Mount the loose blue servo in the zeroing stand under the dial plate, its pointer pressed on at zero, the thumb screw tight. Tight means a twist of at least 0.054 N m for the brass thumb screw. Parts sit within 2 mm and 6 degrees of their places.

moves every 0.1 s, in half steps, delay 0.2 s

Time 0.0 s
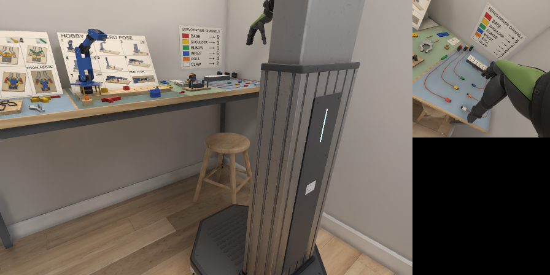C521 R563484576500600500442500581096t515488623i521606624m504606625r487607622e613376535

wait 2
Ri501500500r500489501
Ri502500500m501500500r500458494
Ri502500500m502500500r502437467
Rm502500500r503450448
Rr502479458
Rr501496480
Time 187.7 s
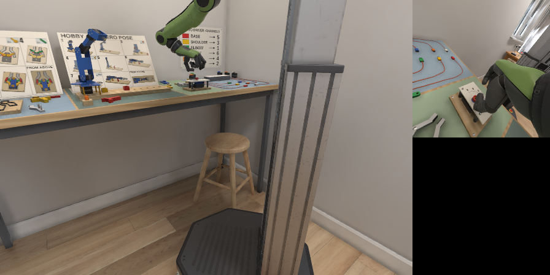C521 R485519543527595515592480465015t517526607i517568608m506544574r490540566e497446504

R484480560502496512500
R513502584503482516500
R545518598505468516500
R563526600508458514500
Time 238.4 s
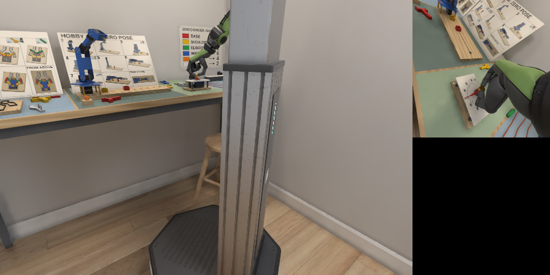C521 R484526545499600499405499530004t517533606i518559608m506545563r489544555e555423533

hold
hold
hold
R502500500502544498500t501503499i502492497
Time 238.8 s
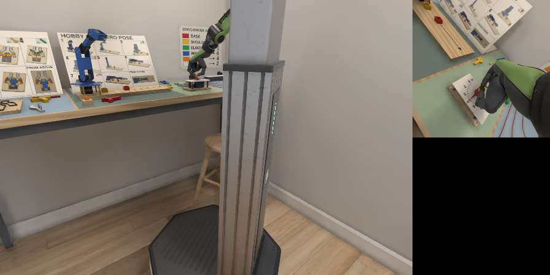C521 R484526545501600498414502550004t517533606i518559608m506545563r489544555e556425531

R504496500504590498500i502492496
R506494497504612500500t501504498i501492496
R506496497502614500500
R501498496500614500500
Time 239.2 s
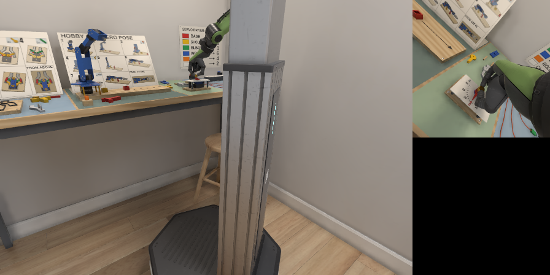C521 R484526545502600498432502573004t517533606i519559608m506545563r489544555e559431526

R500498496498614500500
R500498498498614500500
R500498498500614498500
R502498498504614500500
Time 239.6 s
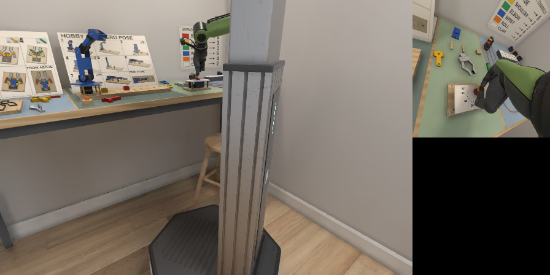C521 R485526544500600498505502600004t518533606i518558608m506545563r489544555e555455510

R500498496510606501500
R500498496508570499500
hold
hold
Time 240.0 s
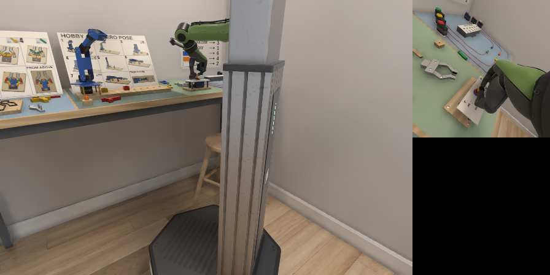C521 R485526544498600501574501567004t518533606i518558608m506545563r489544555e538470504

hold
hold
hold
Rt500503498i501494497
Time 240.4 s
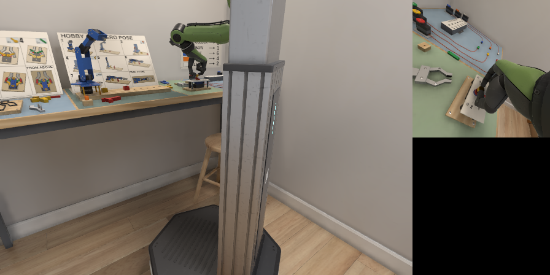C521 R485526543499600503582499557004t518533606i518559608m506545563r489544555e534472504

Rt500501499i500498499
Rt500499500i500501500
Rt500497500i500502500
Rt500496501i500503499
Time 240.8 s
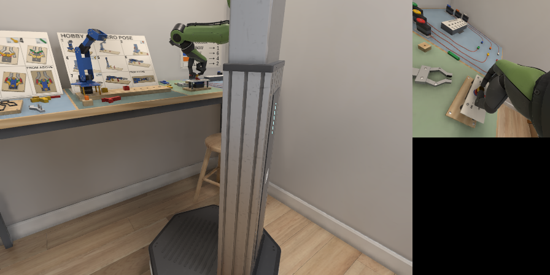C521 R485525544499600503582499557004t518533606i518559608m506545563r489544555e534472504

Rt500496500i500503500
Rt500499500i499504500m500499503r500499503
Rm500500506r501497506
R500500500500494500500m500499507r501497506
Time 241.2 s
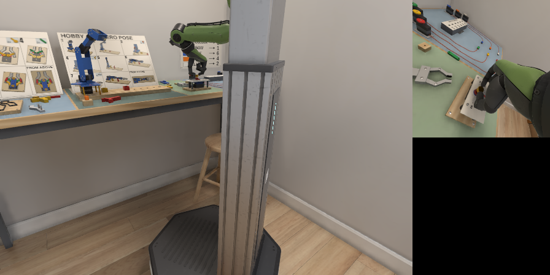C521 R485525544499600503582499557010t518529607i518562608m506545563r489544555e534472504

R502498504494456501500m500500506r500498506
R502498504490414499500m500500505r500500505
R502500504492392499500
R500500502498386500500m500500502r500500502
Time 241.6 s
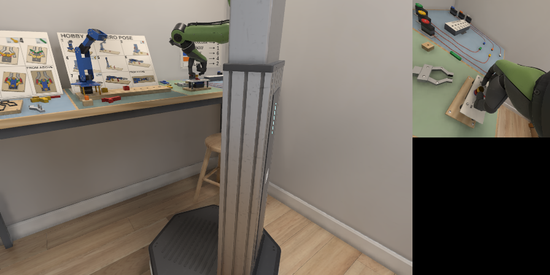C521 R485525544498600501575500566010t518529607i517565608m506543570r490540562e537470504

R498500500500386502500
R496500500502386500500m500500501
R496500500502386500500
R496500500500386498500
